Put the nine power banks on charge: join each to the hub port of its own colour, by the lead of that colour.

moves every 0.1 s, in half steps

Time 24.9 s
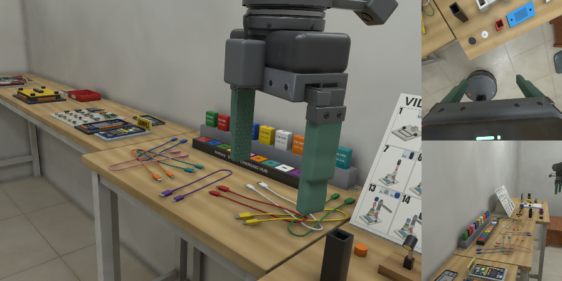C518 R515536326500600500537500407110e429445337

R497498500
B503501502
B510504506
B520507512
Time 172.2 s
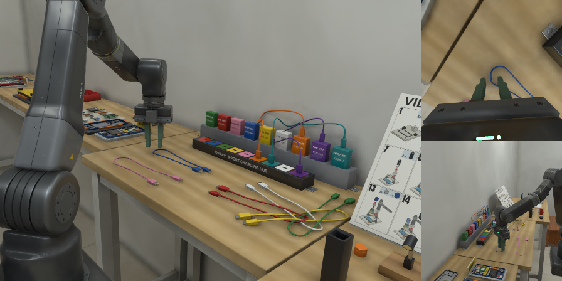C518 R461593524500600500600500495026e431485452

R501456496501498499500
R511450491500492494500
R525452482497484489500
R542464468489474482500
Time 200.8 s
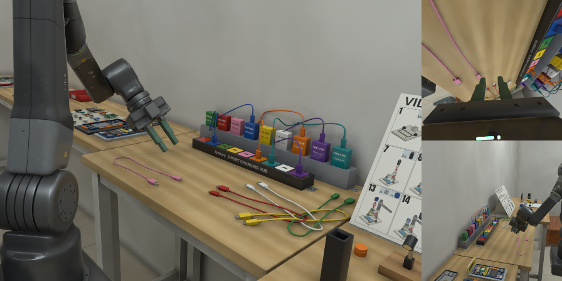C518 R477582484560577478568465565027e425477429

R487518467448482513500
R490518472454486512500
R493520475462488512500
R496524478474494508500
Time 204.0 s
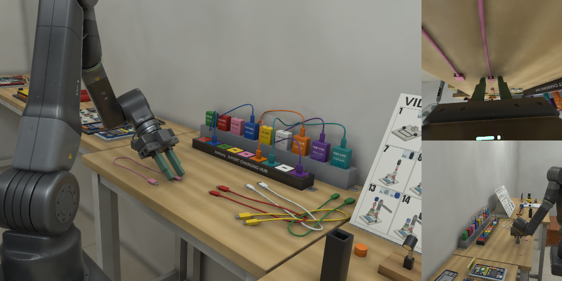C518 R483597471555570455563500578027e430483447

hold
hold
R501502499
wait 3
R501494499
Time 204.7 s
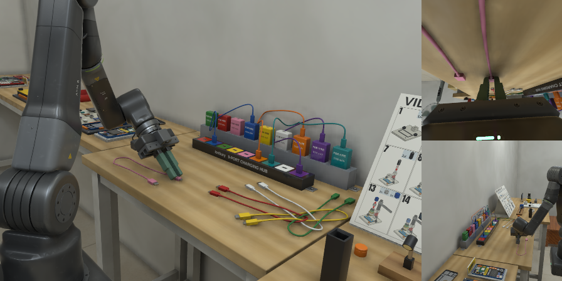C518 R483597471555570455563500578011e430483447

R501486499
R501476499
R500468500503502500500
R505462510513504498500
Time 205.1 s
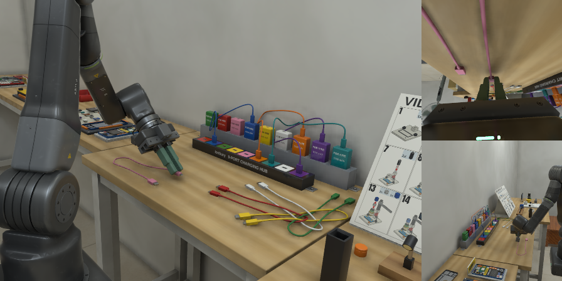C518 R483592471555571456563499577011e429481443

R512460519525508496500
R517462529535516494500
R522466539544522494500
R526472545549526493500
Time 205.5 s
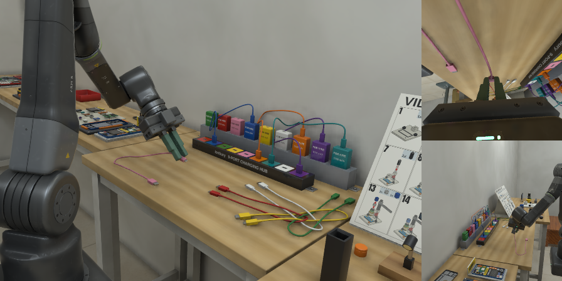C518 R487584478554578468571479567011e429478433

R529472548549528493500
R531472552548528495500
R531474555549528496500
R533474556549530496500
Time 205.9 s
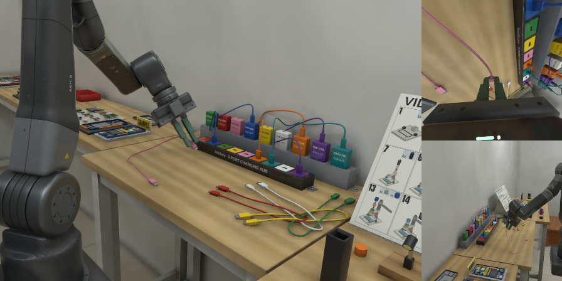C518 R493579489552585487581456538011e430477429

R534474558548530498500
R537474558548530500500
R537474560548530500500
R539474562550532502500
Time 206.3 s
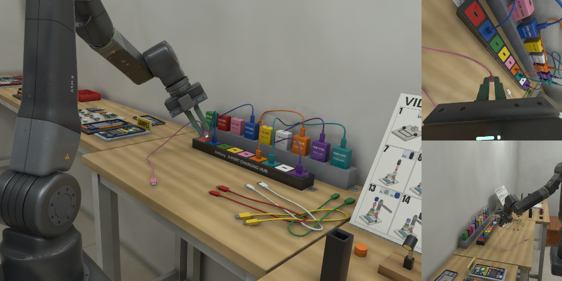C518 R501573502551586506586449501011e432478430

R539474565548532503500
R540474563547530505500
R540476566548530506500
R542476567550530507500
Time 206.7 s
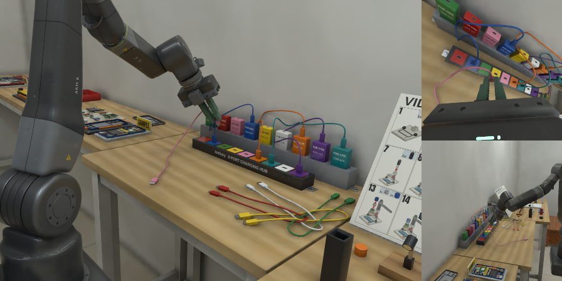C518 R510568516552582524583459463011e435479434

R542476567549530509500
R543478566547528510500
R545482567547526513500
R541488562542524513500
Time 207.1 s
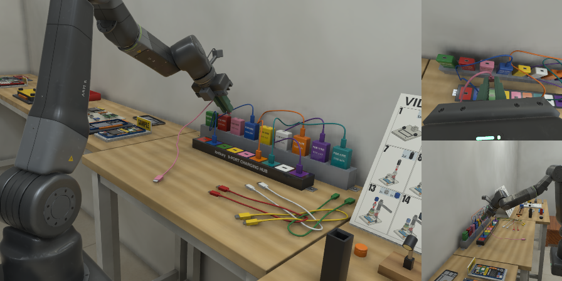C518 R519564531552575541574484435011e440482440

R537494552533520511500
R528504541522512506500
R521510527509506502500
R511510512
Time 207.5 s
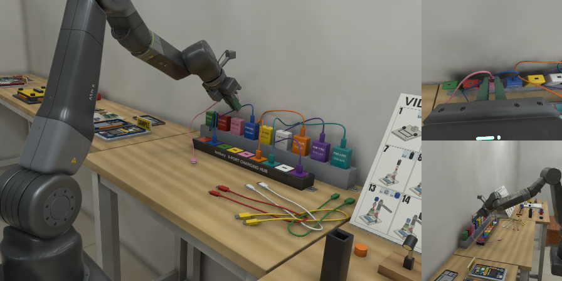C518 R526564541552571547567500426011e445485447

R503506503
R500504497
hold
hold
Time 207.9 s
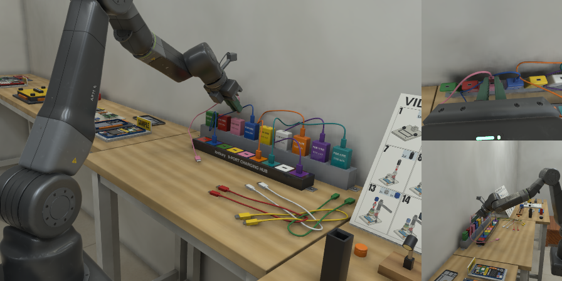C518 R527566542553571547567499426011e445486448

R499500499501500501500
hold
hold
hold
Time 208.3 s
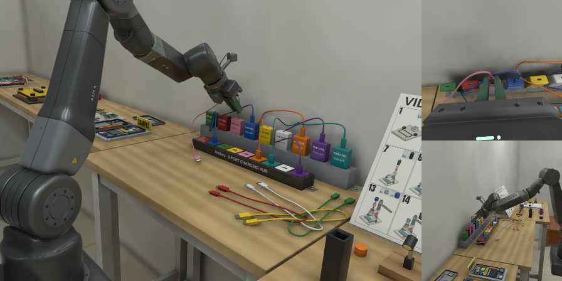C518 R527566542552571548567500426011e445486448

hold
R497496497
hold
hold
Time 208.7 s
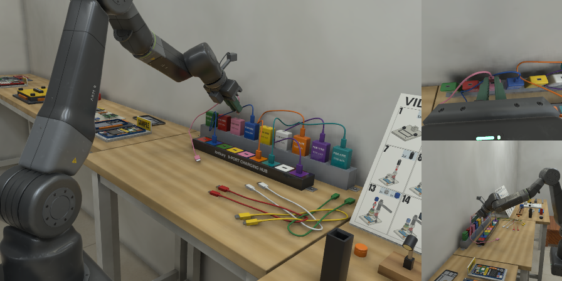C518 R526566542552571548567500426011e445486448

hold
hold
hold
R500506497
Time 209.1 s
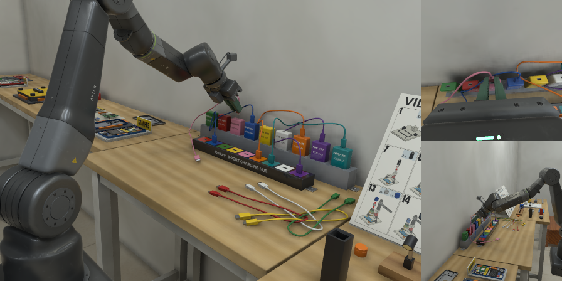C518 R526566542552571548567500426011e445486448

R500512497
R500514497
R500510497
R499510499
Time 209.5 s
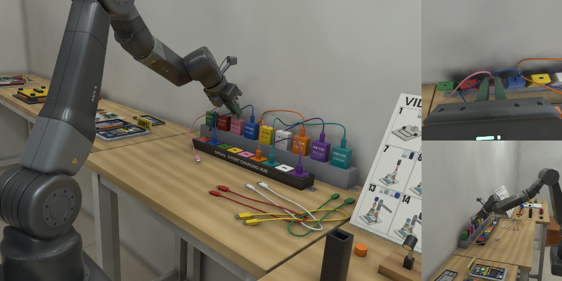C518 R527569541552571548567500426011e446486449

R499510499
R499512499
R500514497
R500518497
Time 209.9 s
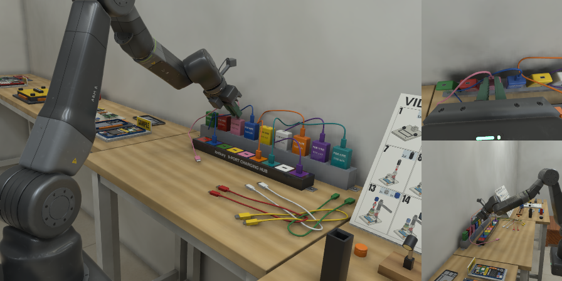C518 R526570541553570548567500426011e446486449

R500522497
R499524499
R499526499
hold
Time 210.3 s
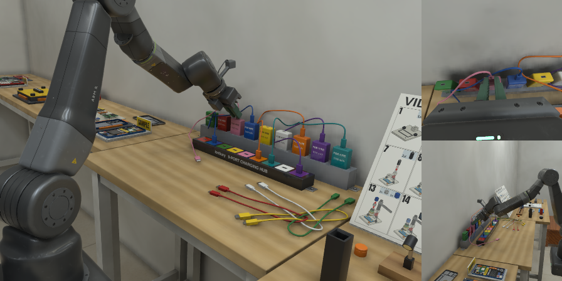C518 R526571541553569549567500426011e447487449

hold
R500514497
R500502497
R500500500
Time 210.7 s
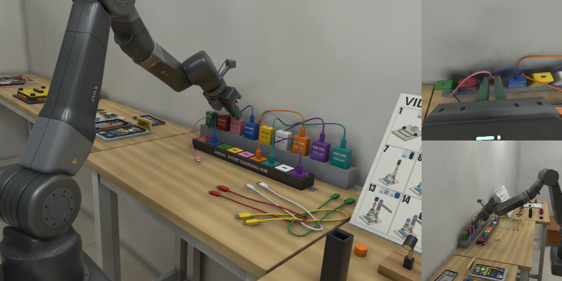C518 R526571541553570548567500426011e446487449

hold
R499500499
hold
R499500499500500500519
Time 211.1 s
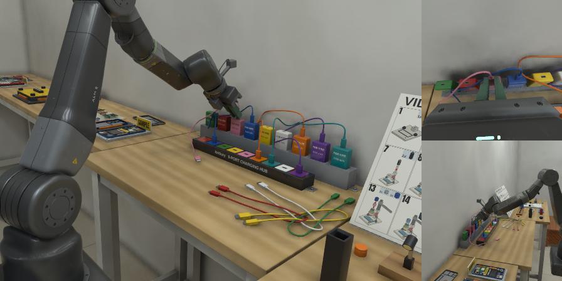C518 R526571541552571548567500426011e446487449

hold
hold
hold
hold
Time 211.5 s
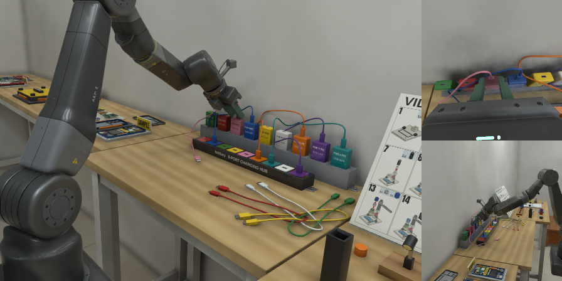C518 R526571542552571548567500426030e446487449

hold
R498496496
R494490492
R488482486
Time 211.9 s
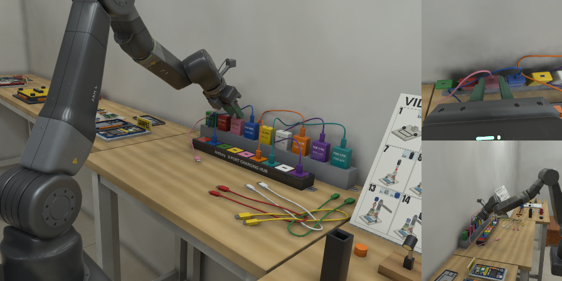C518 R526570541552571548567500426030e446486449

R478470480
R472462472
R466452466
R461450465497498500500
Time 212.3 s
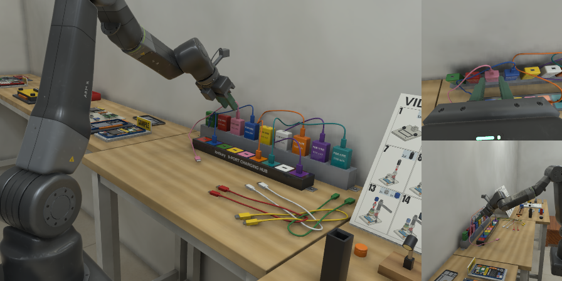C518 R519561535552571548567500426030e441482441

R459462465486492495500
R457482470473486491500
R463502478458482489500
R469516483450480490500
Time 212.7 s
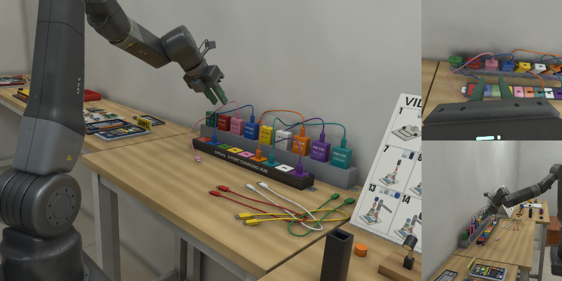C518 R511559529552577536574479437030e435479435

R474522484447478493500
R474524484446478494500
R475526486445478496500
R477528487445478499500
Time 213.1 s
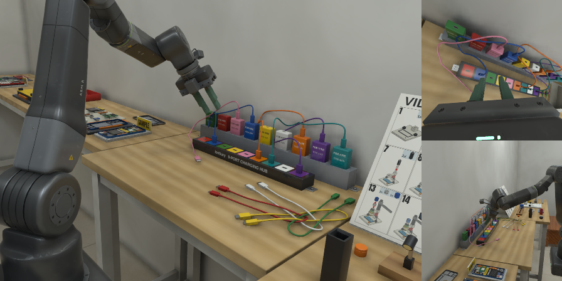C518 R505564526552585511582455464030e435482442

R477528487446478503500
R477528487446478503500
R477528487446478506500
R478528486447480508500
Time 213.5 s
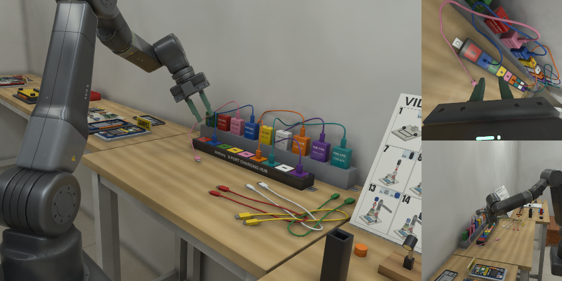C518 R500570524549586485587450498030e436487454

R480528487445482510500
R480528487445482513500
R480528487446484516500
R480528487447486517500
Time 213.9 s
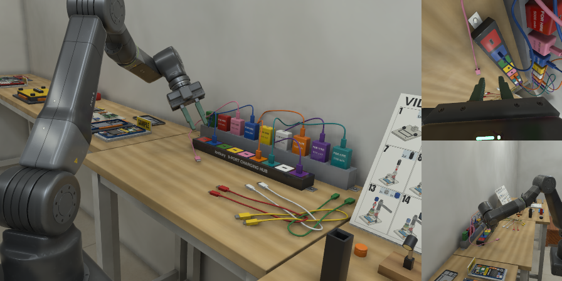C518 R496577521544578457589465528030e437495467

R481530485446488518500
R482530484447490520500
R484530485453492519500
R486528485461496516500
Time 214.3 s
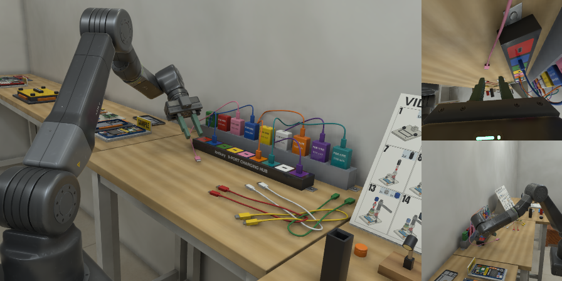C518 R492584519538563433590491543030e439506480

R491530486474498511500
R495530488483500507500
R498522490
R501512496
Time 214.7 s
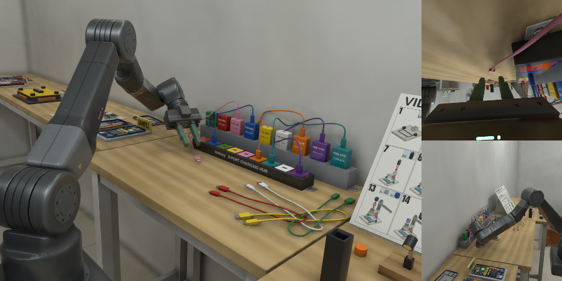C518 R491589517536557426590500543030e440512486

R500504497
R500502497
hold
hold
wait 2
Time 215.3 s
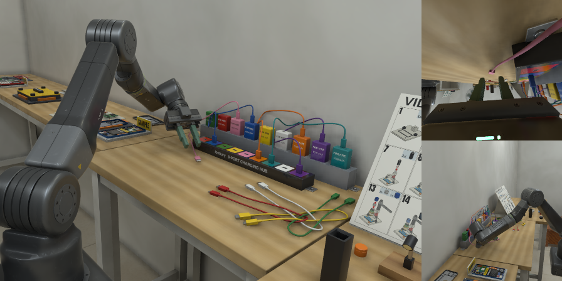C518 R491590517536557426590500543030e440512486

R506504484
R513510471
R517512464500502500500
R517512464
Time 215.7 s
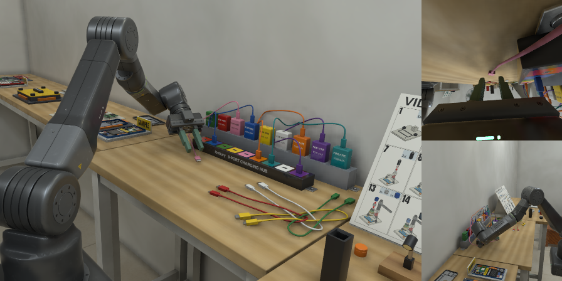C518 R494592511535557426590500543030e442511484

R514514470500502500500
R509514481
R504510490
R501506496
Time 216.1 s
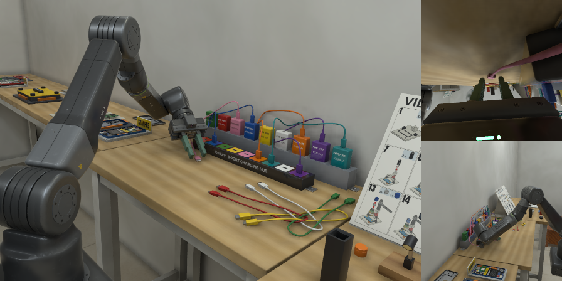C518 R496595508535557426591500542030e443510483

R500502497
hold
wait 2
R500500497500500500484
hold
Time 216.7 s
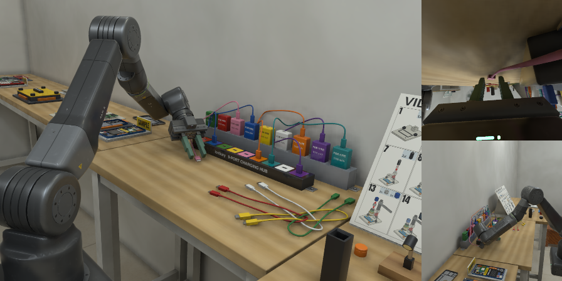C518 R496596508535557426591500542030e443510483

hold
hold
hold
hold
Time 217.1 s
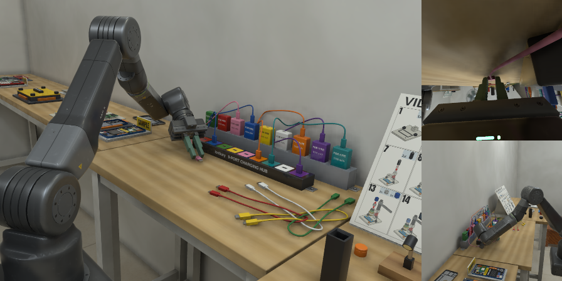C518 R496596508535557426591500542016e443510483

hold
hold
hold
hold
hold
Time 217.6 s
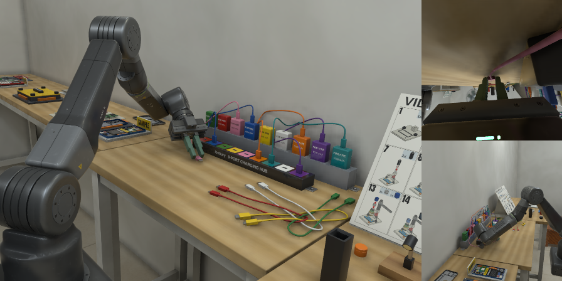C518 R496596508535557426591500542016e443510483

R501502499
R501506499
R500508497
R500506497
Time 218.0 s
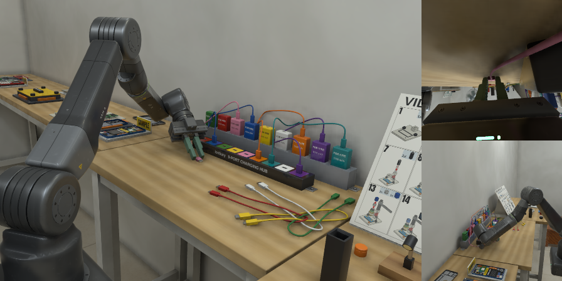C518 R496597508535557426591499542016e443511484

R500506497
hold
R500506497
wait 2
R500504497501500501492
R500502497501500501492
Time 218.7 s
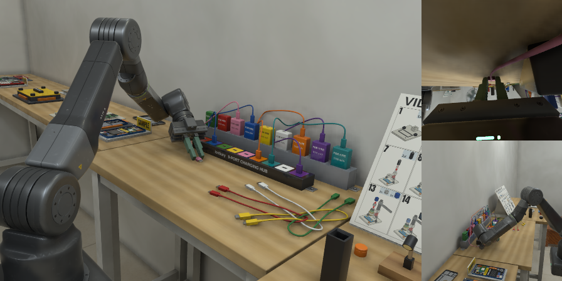C518 R496597508535557425591500542015e443511484

R500500497501500501492
hold
hold
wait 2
R500494497
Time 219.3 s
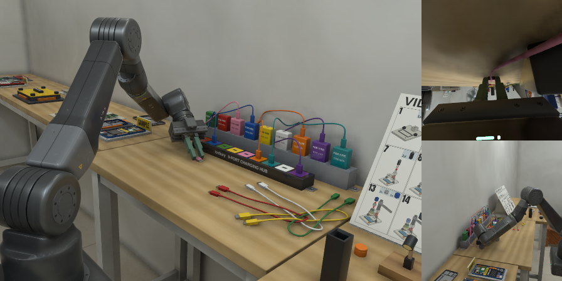C518 R496597508535557425591500542015e443511484

R500486497
R500474497
R500466497503500500500
R504462496513502498500
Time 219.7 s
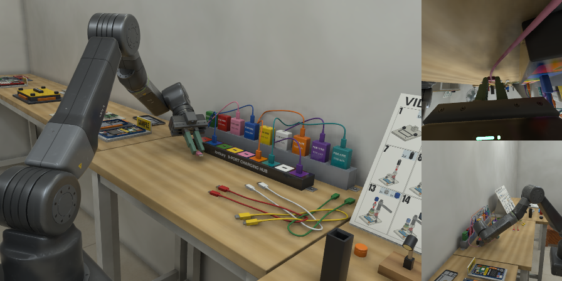C518 R496591508535559427591499542015e443509482

R511460494524506495500
R518468492536508492500
R522476493546512491500
R525480493551514492500
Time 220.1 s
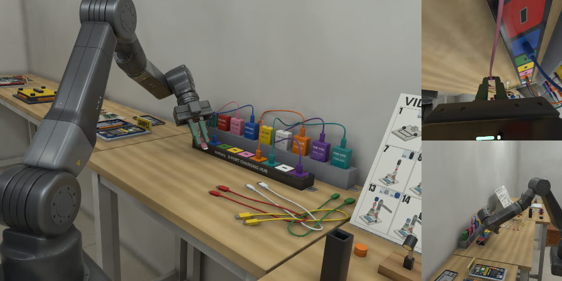C518 R500585507534575443593483532015e443499471

R528484493553516492500
R529486494553520492500
R529486494552522493500
R529488494549524493500
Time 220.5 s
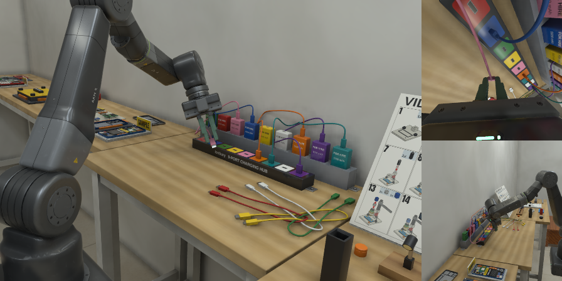C518 R507582506532590471595469508015e443489456

R529488491549526493500
R531488493549528493500
R531488493549528496500
R532490491549528496500
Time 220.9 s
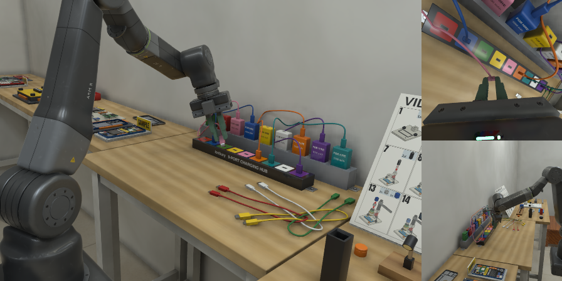C518 R514580505532595499592468477015e443484444

R534490493547530496500
R534490493547532496500
R534492493547532499500
R535492491547532499500
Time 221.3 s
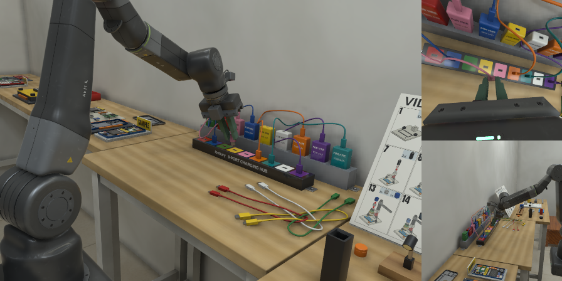C518 R521579504536590523582481446015e442480435

R536496492544532499500
R534500495538528499500
R530504497531524501500
R525512499519516503500
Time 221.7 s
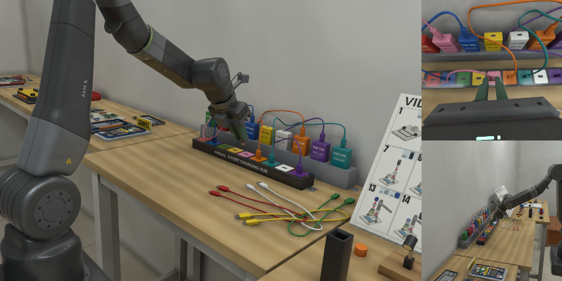C518 R528579503542582538569498428015e444480432

R521518500509508502500
R511516502
R503508500500502500500
R499504499
